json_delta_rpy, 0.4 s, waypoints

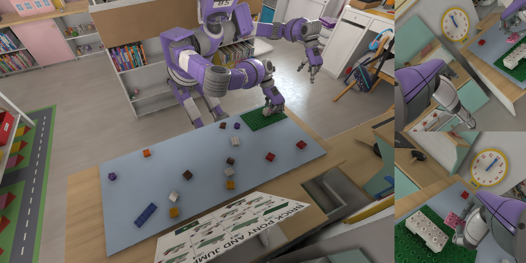R 506 34 91, 0 1 -100, 100 -8 0, 8, tips 18 30 107, 18 62 108, 6 45 63, -10 43 56. L 500 311 161, 0 0 -100, -90 43 0, 71, tips 15 12 123, 15 -104 124, 6 -44 74, -10 -41 66. Base. Camera 789 -665 753, -51 38 -77, 65 76 -5

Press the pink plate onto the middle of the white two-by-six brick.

{"right": {"position": {"x": -23.5, "y": 51.6, "z": -12.7}, "rotation": {"roll": 0.0, "pitch": 0.0, "yaw": -10.3}, "grip": 0.00, "thumb": {"thumb_x": -0.4, "thumb_y": 3.2, "thumb_z": -2.1}, "index": {"index_x": 1.1, "index_y": -7.4, "index_z": -3.6}, "middle": {"middle_x": 0.0, "middle_y": -0.3, "middle_z": 0.2}, "ring": {"ring_x": 0.0, "ring_y": 0.0, "ring_z": -0.1}}, "left": {"position": {"x": 0.2, "y": 0.1, "z": 0.8}, "rotation": {"roll": 0.0, "pitch": 0.4, "yaw": 0.3}, "thumb": {"thumb_x": -0.1, "thumb_y": -0.3, "thumb_z": 0.1}, "index": {"index_x": -0.1, "index_y": -2.0, "index_z": -0.2}, "middle": {"middle_x": 0.0, "middle_y": 0.0, "middle_z": -0.1}, "ring": {"ring_x": 0.0, "ring_y": 0.0, "ring_z": -0.1}}}
